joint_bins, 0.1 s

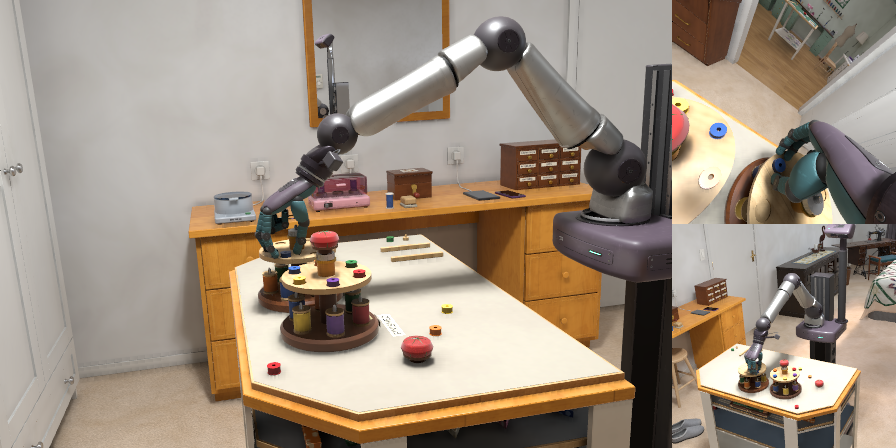R joints 6 44 4 71 -1 28 -2, 735 -23 133, 0 1 -100, 100 -3 0, 27, tips 14 26 124, 24 68 126, 6 67 125, -10 42 60, -22 41 55. Torso joints 663. Base. Camera 852 1077 432, -19 -96 -23, -98 20 -5

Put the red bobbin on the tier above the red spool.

128 128 128 128 128 128 128 77 128 128 128 128 128 128 128 128 128 128 128 129 128 128 128 128 128 128 128
